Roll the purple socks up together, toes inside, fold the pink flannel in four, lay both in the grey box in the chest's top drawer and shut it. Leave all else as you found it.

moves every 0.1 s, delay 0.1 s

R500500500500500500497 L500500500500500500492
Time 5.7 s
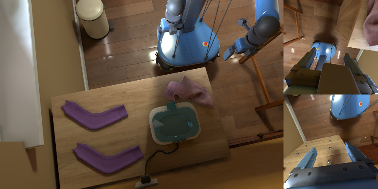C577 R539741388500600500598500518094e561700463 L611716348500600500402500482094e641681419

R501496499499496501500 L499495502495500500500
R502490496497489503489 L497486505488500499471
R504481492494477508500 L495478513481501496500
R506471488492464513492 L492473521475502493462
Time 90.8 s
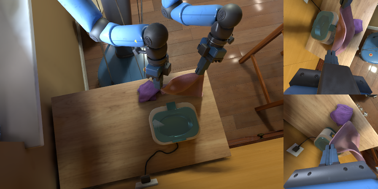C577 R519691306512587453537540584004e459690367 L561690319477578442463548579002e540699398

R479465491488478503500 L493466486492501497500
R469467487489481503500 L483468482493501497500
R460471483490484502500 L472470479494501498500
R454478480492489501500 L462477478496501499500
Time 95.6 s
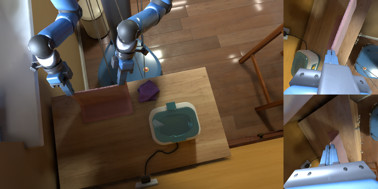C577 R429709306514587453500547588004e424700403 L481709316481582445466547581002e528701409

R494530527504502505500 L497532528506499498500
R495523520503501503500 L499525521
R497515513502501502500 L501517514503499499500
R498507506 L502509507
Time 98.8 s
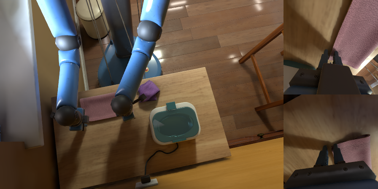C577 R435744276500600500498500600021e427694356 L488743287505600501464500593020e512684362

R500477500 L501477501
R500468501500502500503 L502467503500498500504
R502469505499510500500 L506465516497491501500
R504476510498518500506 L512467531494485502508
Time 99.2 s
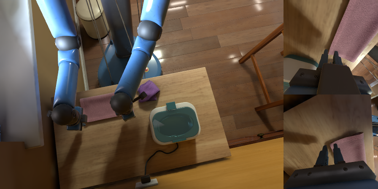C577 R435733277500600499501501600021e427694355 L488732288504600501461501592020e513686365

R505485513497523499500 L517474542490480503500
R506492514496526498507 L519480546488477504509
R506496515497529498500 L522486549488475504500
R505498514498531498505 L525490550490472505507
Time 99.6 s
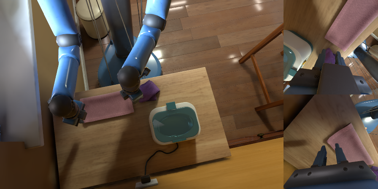C577 R437727282501600494537505593030e427696361 L496721306501599485434512575035e521697387

R505500511499531498500 L530498549491470506500
R506502510500531497504 L534506546490468507507
R506502509500531497500 L535512544488468508500
R505503509501530498503 L536514542487468508507
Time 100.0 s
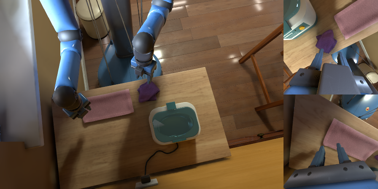C577 R440727287501600492576504565039e427698366 L510721327502595470407512535049e531701418

R505502508501529498500 L535514540486469508500
R504502507501527498500 L532513537487472508500
R503502505501521498500 L525510528490479506500
R502502503500513499500 L516506517494486503500
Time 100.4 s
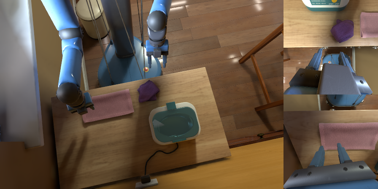C577 R442728290501600493596501528042e428698368 L525727344507589454401502490056e537692449

R501502501500506499500 L508503508497493501500
R500501499 L502501502499498500503
hold
R500500500500500500500 L500500500500500500500
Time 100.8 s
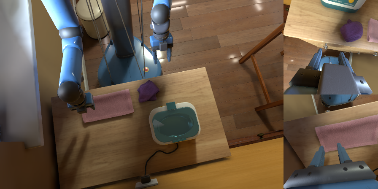C577 R442729291501600493598500520042e427698369 L528728347510587451402500481056e538690454

hold
hold
hold
hold
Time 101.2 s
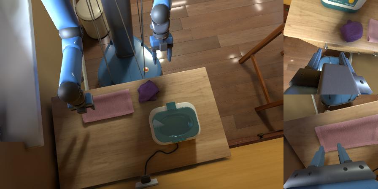C577 R442729291501600493598500520042e427698369 L528728347510587451402500480059e538690454

hold
hold
L500500499
L500501499
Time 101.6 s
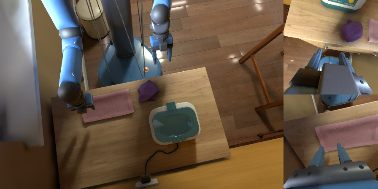C577 R442729291501600493598500520042e427698369 L528729347510587451402500480059e538690454

hold
hold
R498504499501500500500
R496509499502500501500
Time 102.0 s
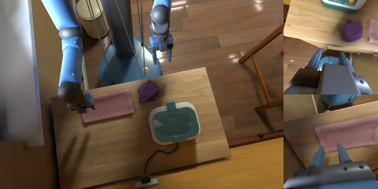C577 R442730291501600493598500520042e427698369 L528729347510587451402500480059e538690453

R493517498504500501500
R491524497505500501500
R493527498504500501500
R496525500
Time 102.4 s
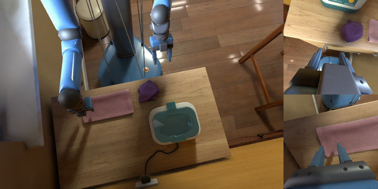C577 R439739290500600500598500520042e427698367 L528729347510587451402500481059e538690453

R498519500
R500512500
R500506501
R500505501500500500490
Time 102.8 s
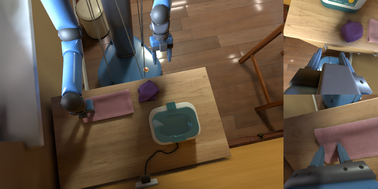C577 R438745290500600500598500520042e427698368 L528729347510587451402500481059e538690453

R501505500500500500490
R501505501501500500490
hold
R500505500
R500505500500500500490
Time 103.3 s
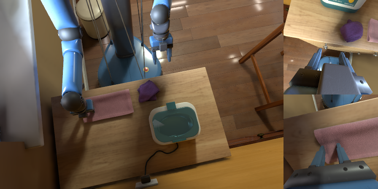C577 R438745290500600500598500520033e427698368 L528729347510587451402500481059e538690453

R500505501500500500490
R500505501501500500490
R500505501501500500490
R500505501500500500492
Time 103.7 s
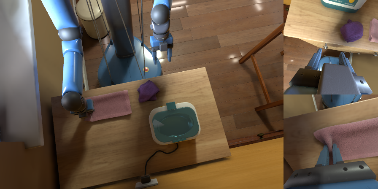C577 R439745290500600500598500520015e427698368 L528729347510587451402500480059e538690453

R500505501500500500493
R500505501501500500495
R500505501501500500495
R500505501501500500495
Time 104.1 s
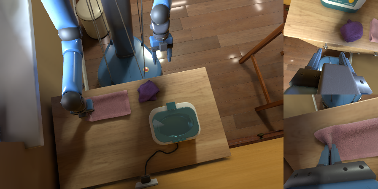C577 R438745290500600500598500520011e427698368 L528729347510587451402500481059e538690453

hold
R500505501500500500495
R500505501500500500495
R500505501501500500495
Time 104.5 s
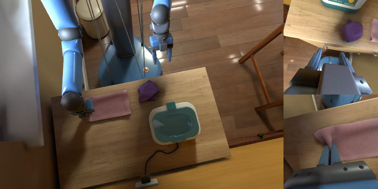C577 R438745290500600499598500520010e427698368 L528729347510587451402500481059e538690453

hold
hold
hold
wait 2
R501500501 L501508500
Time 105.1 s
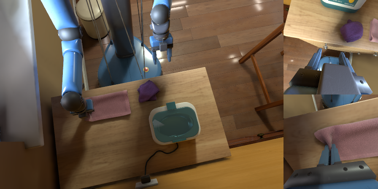C577 R438745290500600500598500520009e427698368 L528729347510587451402500481059e538690453

R503494501 L503518500
R506484501500500502500 L506531501499500500500
R510475502498500504500 L509543502498500500500
R520472505495500509500 L510551503497500499500
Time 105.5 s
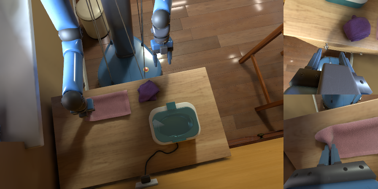C577 R441738290497600499598503520009e428698368 L530742347510586450402500481059e535689456

R530474507493500515500 L510553504
R536481508492499518500 L509551501498500500500
R539489508491498519500 L509547495498500500500
R539499507491498519500 L507540490
